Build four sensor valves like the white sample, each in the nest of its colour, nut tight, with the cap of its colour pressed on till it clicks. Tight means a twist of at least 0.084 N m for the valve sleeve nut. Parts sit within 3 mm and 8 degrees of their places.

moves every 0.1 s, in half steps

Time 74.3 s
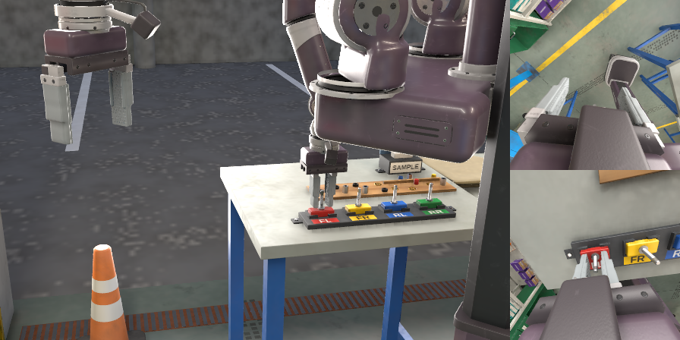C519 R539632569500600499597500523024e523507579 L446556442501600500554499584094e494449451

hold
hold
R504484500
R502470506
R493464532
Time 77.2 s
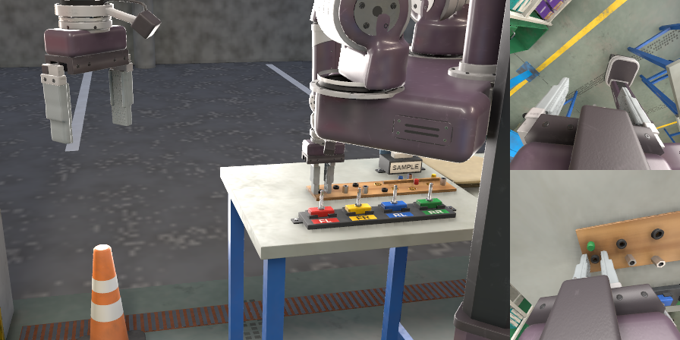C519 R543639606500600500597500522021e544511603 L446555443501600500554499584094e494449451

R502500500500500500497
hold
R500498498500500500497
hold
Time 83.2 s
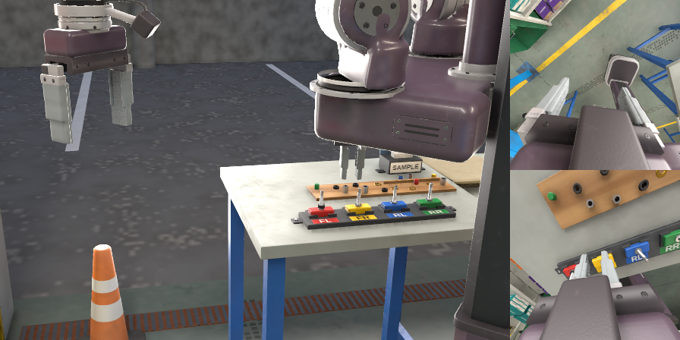C519 R560622587499600499600501499024e552496602 L446555443501600500554499584094e494449451

R602528587502538498500
R600528584502538498500
R596526582502538498500
R584524572502532498500
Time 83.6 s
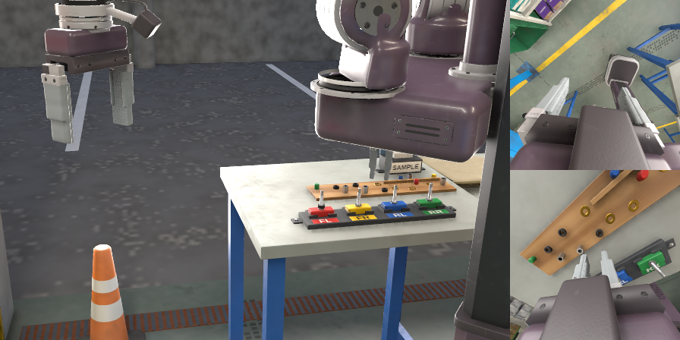C519 R580628605499600499596501472024e580501611 L446555443501600500554499584094e494449451

R570520560502526498500
R547512541502518498500
R529506525500512498500
R514502512
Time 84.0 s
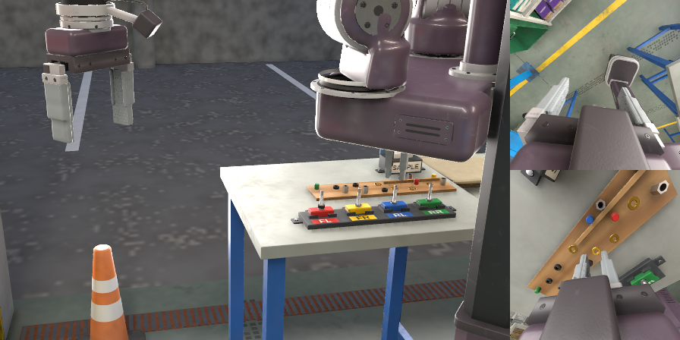C519 R591631614500600499591500458024e590504613 L446555443501600500554499584094e494449451

hold
R500498498502500500500
R500498498
hold
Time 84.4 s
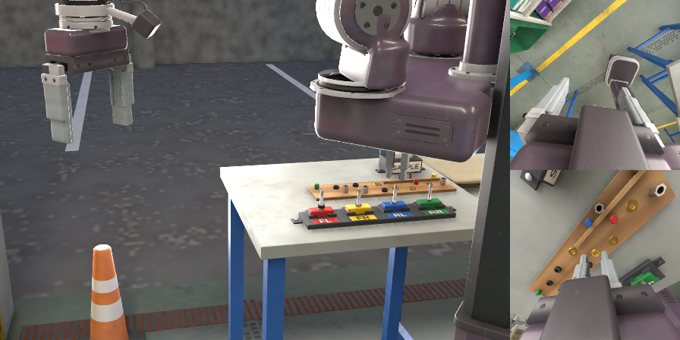C519 R591632615500600500591500458024e591504613 L446555443501600500554500584094e494449451

hold
R500508498
R500516496
R500526494
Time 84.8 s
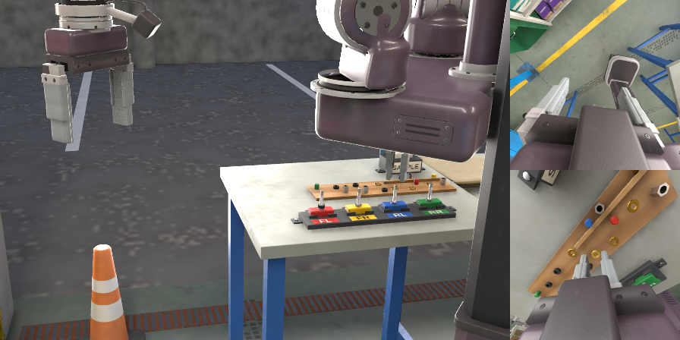C519 R591633615500600500591500458024e590506613 L446555443501600500554500584094e494449451

R500532494500498500500
R500526496
R500514496
R500506496
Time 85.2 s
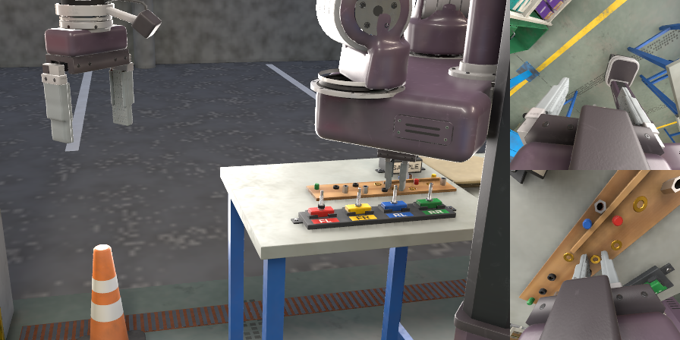C519 R591639614500600500591500459024e590512613 L446555443501600500554500584094e494449451

hold
hold
hold
R500500498500500500476
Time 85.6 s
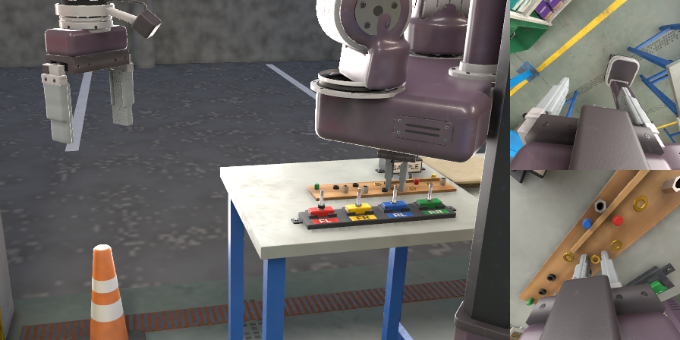C519 R591639614500600500591500459024e590512613 L446555443501600500554500584094e494449451

hold
hold
hold
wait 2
R500484498
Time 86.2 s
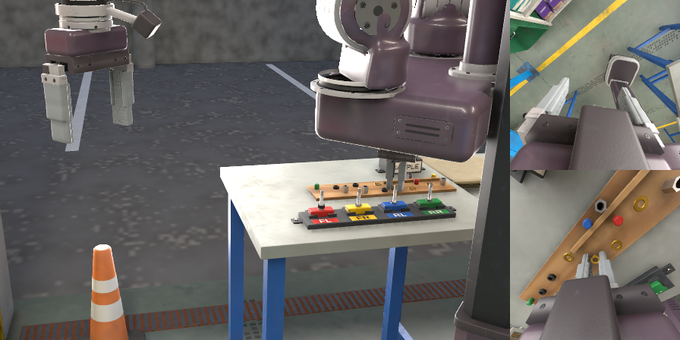C519 R591639614500600500591500459018e590512613 L446555443501600500554500584094e494449451

R496466492
R473452475
R447446451e448450497 Le500502500
R424452432
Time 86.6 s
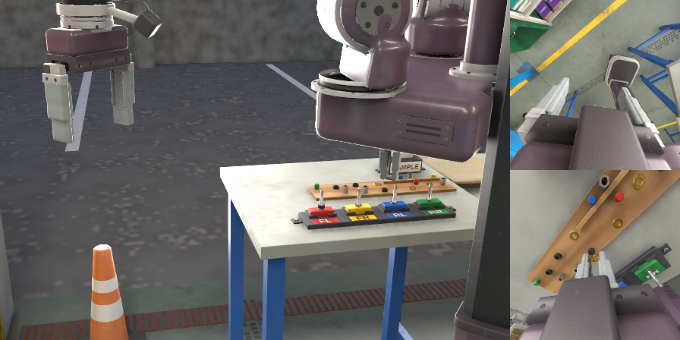C519 R583629607501600500591500459018e584503613 L446555443501600500554500584094e494449451

R412462422
R408468418
R406470416
R406470416
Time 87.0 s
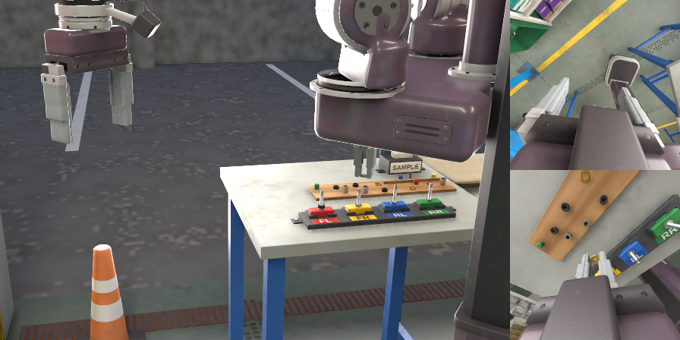C519 R564622591502600500591499458018e560497606 L446555443501600500554500584094e494449451

R408468416
R412468418498500504500
R416470422
R428476432
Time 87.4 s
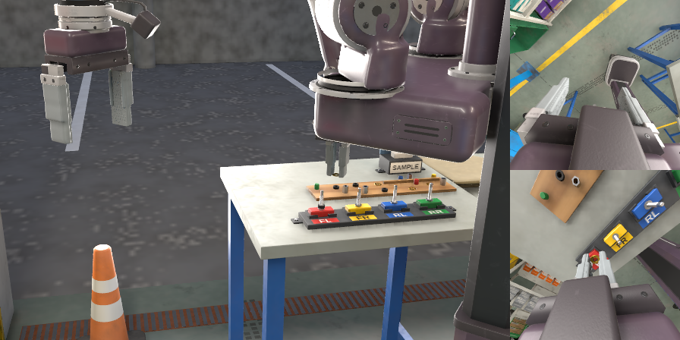C519 R545616575501600501591499458018e535491587 L446555442501600500554500584094e495449451

R443484447
R467500471
R488514488
R498512498
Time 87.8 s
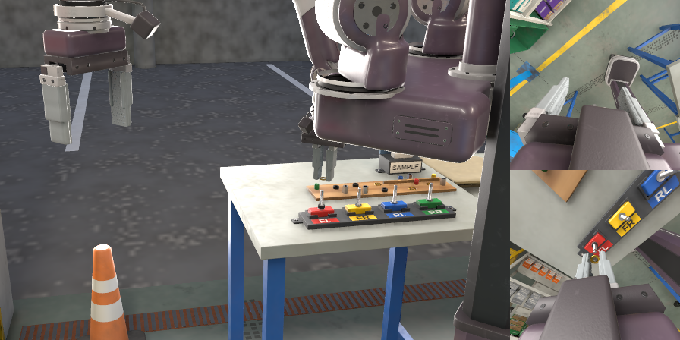C519 R539616569501600500591499458018e526490577 L446555442501600500554499584094e495449451

R502504500
hold
hold
R500512498
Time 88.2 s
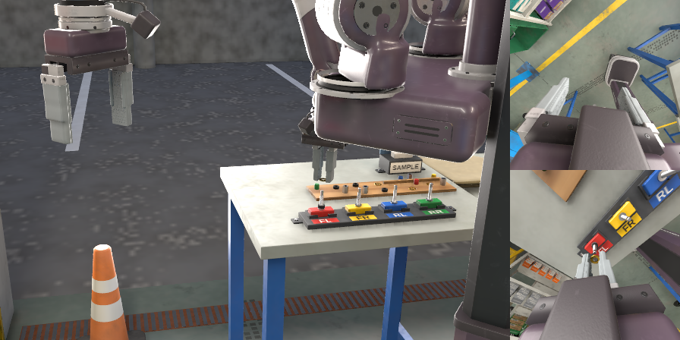C519 R539617569500600500591500458018e526491577 L446555442501600500554499584094e495449451

R500526498
R500528500
R500522500
R502520500
